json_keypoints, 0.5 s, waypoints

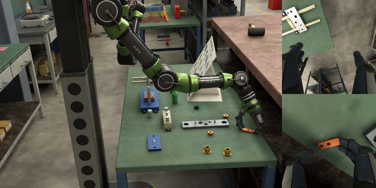R 679 -180 17, -1 1 -100, -75 67 2, 53, tips 0 -36 145, 12 34 146, -12 33 146. L 100 620 254, -6 15 -99, -91 39 12, 126, tips 0 75 145, 12 -74 147, -12 -74 147. Base. Camera 249 -1501 822, -4 91 -41, 100 1 -6
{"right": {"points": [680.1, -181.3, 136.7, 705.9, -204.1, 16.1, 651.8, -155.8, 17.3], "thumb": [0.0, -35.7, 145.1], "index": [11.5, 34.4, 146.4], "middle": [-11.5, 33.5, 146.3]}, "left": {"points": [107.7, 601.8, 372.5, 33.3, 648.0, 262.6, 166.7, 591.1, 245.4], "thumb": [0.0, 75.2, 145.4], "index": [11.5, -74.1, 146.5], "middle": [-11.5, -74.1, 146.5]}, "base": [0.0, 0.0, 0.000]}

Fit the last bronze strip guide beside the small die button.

{"right": {"points": [679.7, -181.5, 134.6, 696.6, -196.5, 14.0, 658.8, -162.9, 15.2], "thumb": [0.0, -26.6, 144.7], "index": [11.5, 25.8, 145.7], "middle": [-11.5, 25.6, 146.1]}, "left": {"points": [107.9, 601.7, 372.6, 33.5, 647.9, 262.7, 167.0, 591.0, 245.5]}, "base": [0.4, -0.5, 0.000]}
